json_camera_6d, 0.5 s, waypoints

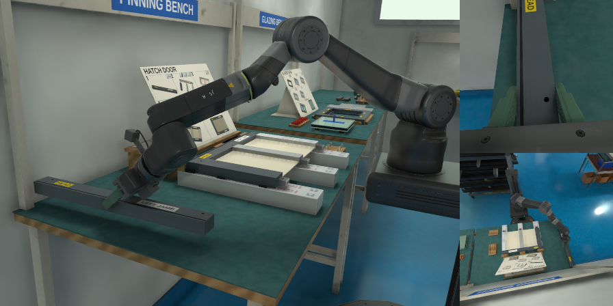R -268 110 893, -69 55 46, 40 -24 89, 45. Base. Camera 1202, 4 -96 -28
{"arm": {"position": [-0.268, 0.110, 0.893], "rotation": [-0.597, -0.800, 0.058, 0.401, -0.236, 0.885], "gripper": 0.045}, "base": [0.000, 0.000, 0.000]}

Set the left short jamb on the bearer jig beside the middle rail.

{"arm": {"position": [-0.229, 0.063, 0.861], "rotation": [-0.596, -0.801, 0.057, 0.401, -0.235, 0.886], "gripper": 0.034}, "base": [0.000, 0.000, 0.000]}
